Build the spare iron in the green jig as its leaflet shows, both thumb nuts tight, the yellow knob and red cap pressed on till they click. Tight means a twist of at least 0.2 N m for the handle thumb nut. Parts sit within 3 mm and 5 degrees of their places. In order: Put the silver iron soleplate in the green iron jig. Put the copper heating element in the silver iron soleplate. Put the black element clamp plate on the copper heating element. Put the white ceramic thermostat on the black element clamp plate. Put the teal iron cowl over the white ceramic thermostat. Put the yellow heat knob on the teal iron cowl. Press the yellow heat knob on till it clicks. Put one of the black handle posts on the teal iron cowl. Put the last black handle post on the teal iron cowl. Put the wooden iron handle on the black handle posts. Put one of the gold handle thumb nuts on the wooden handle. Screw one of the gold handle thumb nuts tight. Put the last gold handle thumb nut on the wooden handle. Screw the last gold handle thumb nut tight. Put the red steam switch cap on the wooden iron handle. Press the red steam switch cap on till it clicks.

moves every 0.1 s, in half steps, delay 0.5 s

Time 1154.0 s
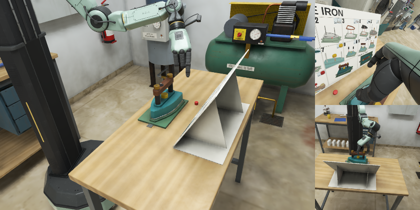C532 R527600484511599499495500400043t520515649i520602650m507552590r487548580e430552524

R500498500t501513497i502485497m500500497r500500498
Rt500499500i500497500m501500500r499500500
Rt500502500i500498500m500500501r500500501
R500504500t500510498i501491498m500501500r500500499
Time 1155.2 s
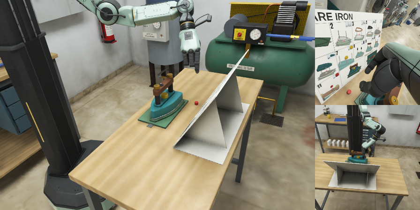C532 R536604489514599498488500401012t520534648i521578649m508552590r487548579e442545527

R500544500e497544500
R500544500e497544500
R500542500e498544499
R500536500e497544500
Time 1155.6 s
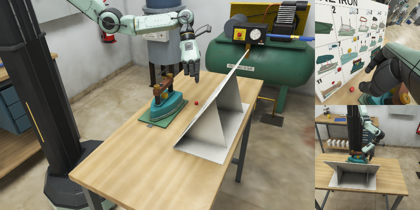C532 R536614489514599498488500401015t520532649i520580650m508553590r487549580e442555527

R500524500e497540500
R500510500e498520499
Re498502499
hold
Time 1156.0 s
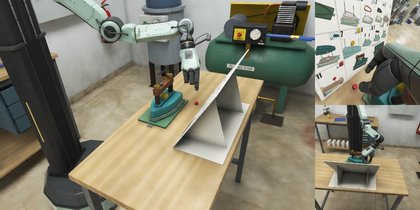C532 R536624489514599498488500401015t520532649i520580650m508553590r487549580e442565527

hold
hold
R500524500501500498500
R500544503
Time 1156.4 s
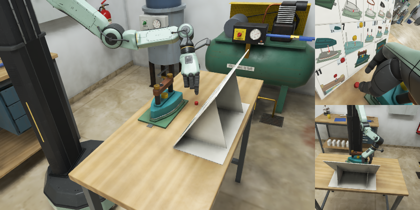C532 R536629489514599498488500401015t520532649i520580650m508553590r487549580e442573527

R499548502
R500538500
R500522500
R500506500
hold
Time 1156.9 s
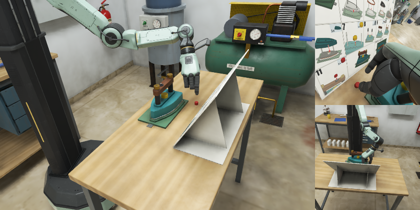C532 R536631489514599498488500401015t520532649i520580650m508553590r487549580e442572527

hold
R501516498
R501532498500498500500
R500532497
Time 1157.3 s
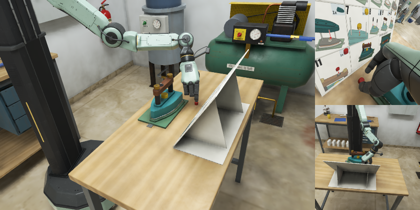C532 R536639489514599499488500401015t520532649i520580650m508553590r487549580e442571527

R498524499500500500500
R499514502
hold
hold
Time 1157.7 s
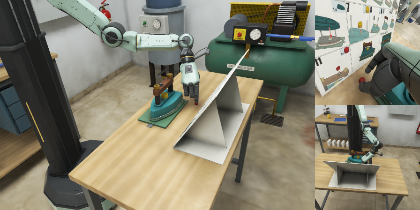C532 R536642489514599499488500401015t520532649i520580650m508553590r487549580e443571527

hold
Rt500505500i501496500
Rt500507500i501495500
R500502500i501494500
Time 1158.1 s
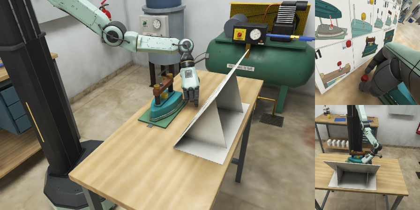C532 R536646489514599499489500401015t520532649i520580650m508553590r487549580e444570526

Rt500506500i500495500
Rt500506500i500495500
Rt500506500i500495500
Rt500504499i500497499
Rt500507497i501494498m500500498r500500498
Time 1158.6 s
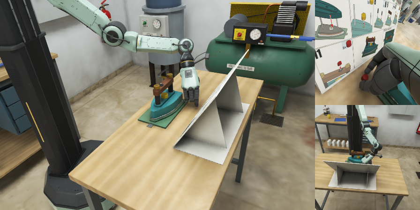C532 R536646489514599499489500401009t520536649i521576650m508553590r487549580e444570527

Rt500509497i501492497m500499496r500500496
R500502500
Rt501510498i501491498m500500496r500500496
Rm500500496r500500497
Rm500500496r500500497
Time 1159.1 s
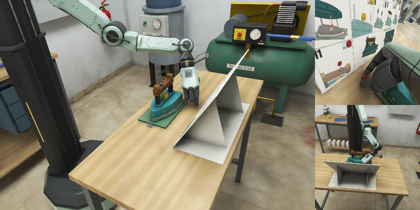C532 R536646489514599499489500401004t520539650i521573651m508553590r487549580e444570527

Rm500500496r500501497
R500486500
R498458499m500500496r500501497
R498430496500496500500
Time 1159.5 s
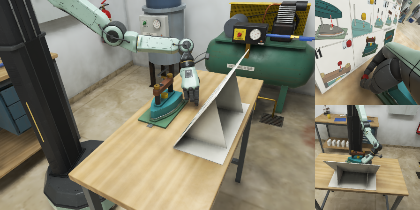C532 R536646489514599499489500401003t519540649i521572650m508552586r487549575e444570527

R496416495500492500500t501509497m500500497r500501497
R492414491500490500500
R486432482503480500500m500501498r500501498
R478456473506468499500
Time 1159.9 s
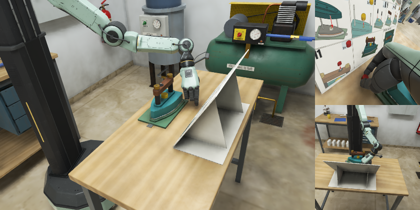C532 R536645489514599499489500401003t519540649i521572651m508552581r487549572e443570527

R470464467506460499500
R463466462504450498500
R457468460504442498500
R452468464506440499500
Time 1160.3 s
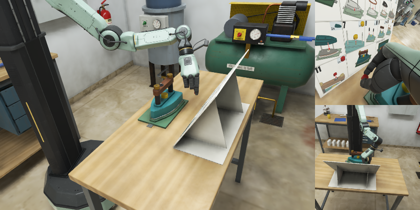C532 R535628488515599499494500400003t519540649i521572651m508552577r487550568e439575526

R446464472503438500500
R433460482500438500500
R420460492498440499500
R412466496497442498500
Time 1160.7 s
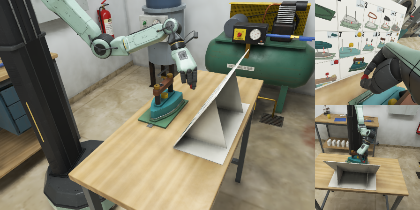C532 R530620483515599506519504402003t519540649i521572651m508553576r487551567e427584521

R413476499494448498500
R433490499496462499500
R457502500497476500500
R480506500
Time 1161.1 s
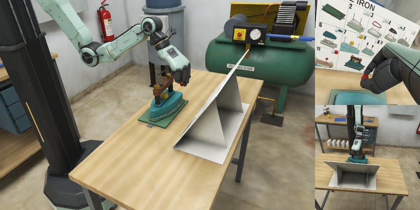C532 R516611476509599515565505424003t519540649i521572651m508553576r487551567e415590515

R494502501502498501500
R500500500
hold
R500502500
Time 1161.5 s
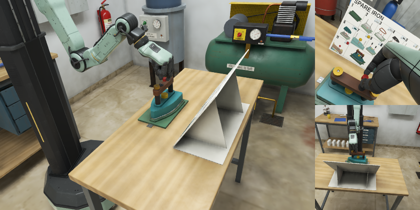C532 R498605475507599513589500454003t519540649i521572651m508553576r487551567e402595513

R499508502500500497500
R498516503501500496500
R499518502501500496500
R500516500
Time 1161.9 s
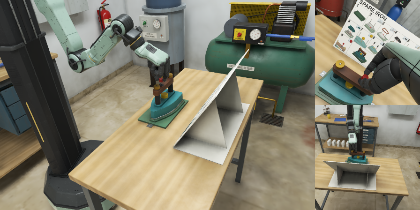C532 R496606476506599513591500458003t519540649i521572651m508553576r487551567e400596514

R500510500
hold
hold
Rt501508498m500501500r500501500
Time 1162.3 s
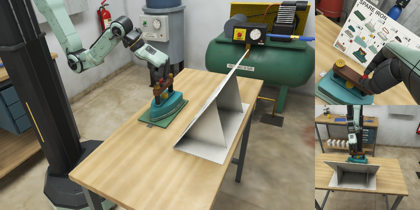C532 R496607476507599513591499458003t519540649i521572651m508553576r487551567e399596514

R500500500t501504499i501496499
Rt500499500i500501500m500499500r500499500
Rm500499500r500499500
hold
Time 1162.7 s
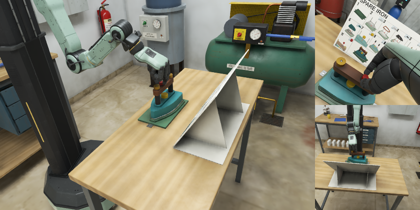C532 R496610476508599513591498458003t519540649i521572651m508553576r487551567e397597515

Rt500499500i500501500
Rt500498500i499502500
Rt500495500i499506500m500500501r500500501
Rt500493499i499507499m500500505r500498506
Rt501496499i500504499m500499505r500498509
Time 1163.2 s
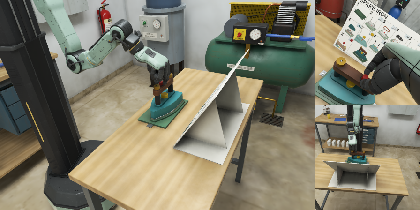C532 R496610476508599513591498458006t519539649i521574651m508553576r487551567e397597515

Rt501498500m500499509r500498509
Rm500500505r500500506
Rm500501505
Rm500500503r500500502
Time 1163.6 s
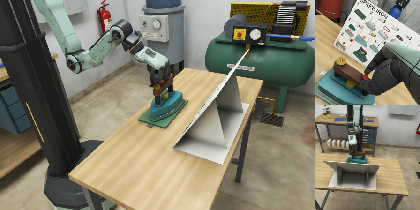C532 R496610476508599513591498458010t519535649i520577651m508553576r487551568e397597515

Rm499500503
Rm499500503
hold
R501498498
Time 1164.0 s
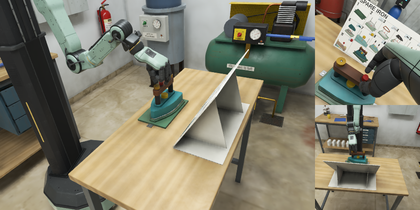C532 R496610476508599513591498458015t520532649i521580650m508552585r487548578e397597515

R500486500500500503500m500500501
R500474500502500504500t500502500i500499500
R500478500t500505500i500496500
R498490499t500505500
Rt500505500i500495500
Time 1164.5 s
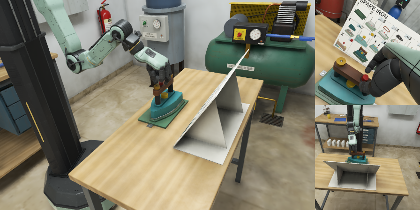C532 R496610476508599513591498458015t520532649i521580650m508552589r487548579e397597515

Rt499505500i500495500
Ri500495500
Rt500504500i501495500
Rt500505500i500495500
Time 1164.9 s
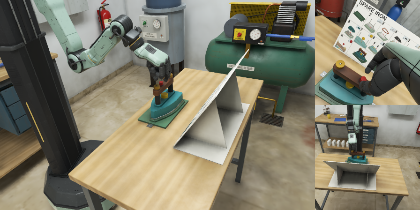C532 R496606476507599514591500458012t520534649i521579650m508552590r487548579e400596514

Rt500505500i500495500
R500504500t500505500i500495500
R502508501t500505500i501495500
R500516500t500505500i501495500
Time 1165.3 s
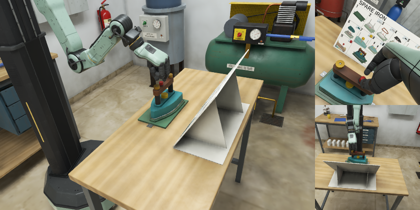C532 R495606476507599514591500458003t519541649i521572650m508552590r487548579e400596513

R500524500t501509497i502490497m500500499r500500499
R499526502t502524490i504476490m500500496r500500497
R499530502t504538481i507463480r500500496
Rt505541479i508460477m500500496
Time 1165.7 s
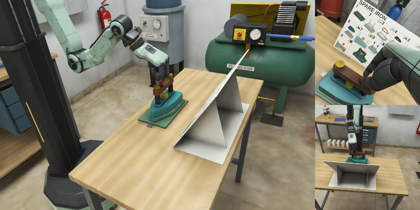C532 R495606476507599514591500458000t519546649i522567650m508552590r487548579e400596513

Rm500500496r500500497
R500516500r500500497
R500502500t506538480i508461478m500500497r500500497
R500490500t504528487i506470485m501500500r499500500
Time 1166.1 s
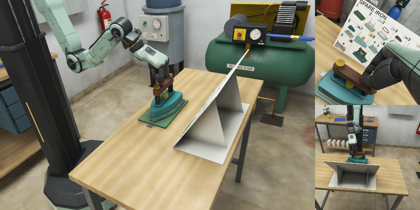C532 R495608475508599514591499458000t520549649i523563650m508552588r487548578e399596514

R500482500t502509496i502490495m500500504r500500504
R499482502t501495500i500504499m500500507r500500507
R499492502t501493500i499506500m500500506
Rt500494501
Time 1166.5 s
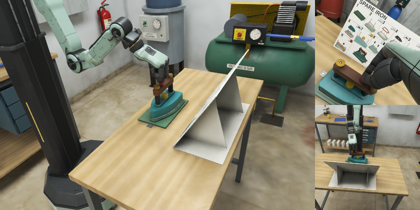C532 R496608476507599514591499458000t519551648i522563650m508552583r487548574e399596514

hold
R498496499502500501500t500497500i500503500
R490474503507500498500t500495500i499506500
R478452506513500492500t500492500i499509500
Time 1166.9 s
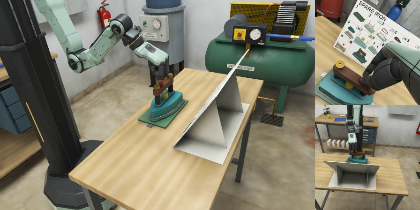C532 R495605476507599514591500458000t519549648i523564650m508552586r487548577e400596513

R456448512528500486500t500489500i498511500
R435456519542500482500t500488500i498511500
R427464520547500481500t500488500i499511500
R430468519547498481500t500489500i499511500
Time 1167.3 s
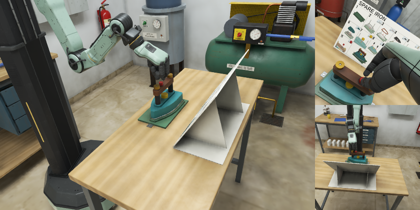C532 R495605476506599514591500458000t519543649i522569650m508552589r487548580e400595513

R447476517538498483500t501489500i500511500
R463486512526500489500t501488500i500511500
R482494507515500497500t500489500i500510500
R495498504
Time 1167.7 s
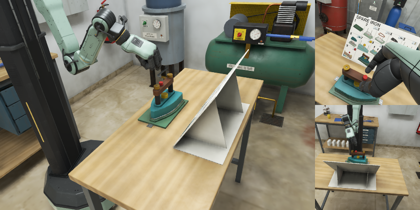C532 R487594479516593533591499458015t519532649i520580650m508552589r487548580e396596511

hold
Rt500499500
hold
hold
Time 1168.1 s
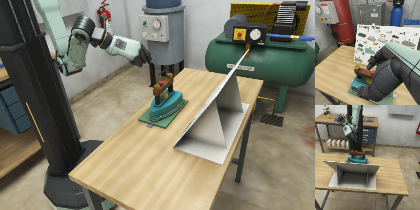C532 R475588484528577557591499458038t520517649i520596650m508552589r487548580e386599512

hold
hold
hold
hold
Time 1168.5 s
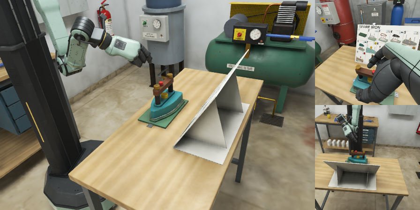C532 R475588484527577558591500458046t519511649i519600650m508552589r487548580e386599512

hold
hold
hold
hold
